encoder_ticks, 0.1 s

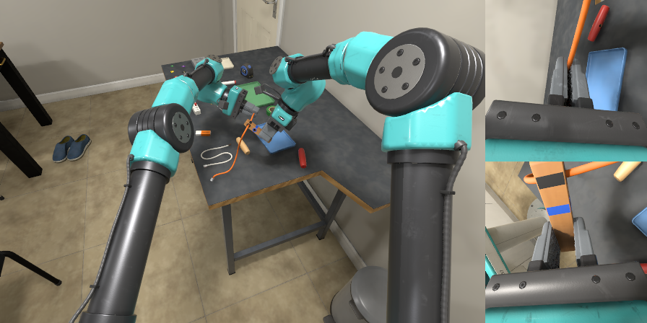R joints -14 45 83 17 59 114, 654 -55 972, -15 54 -83, 93 -22 -31, 21. L joints -7 72 34 52 92 2, 773 -19 969, -29 -91 -29, -16 35 -92, 3. Camera 49 2 1500, 67 2 -74, 3 -100 0
1892,2558,2990,2239,2720,3341,21,1965,2862,2437,2637,3089,2068,3

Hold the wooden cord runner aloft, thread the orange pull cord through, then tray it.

1904,2572,2941,2205,2801,3264,1,1958,2881,2375,2612,3010,2109,1
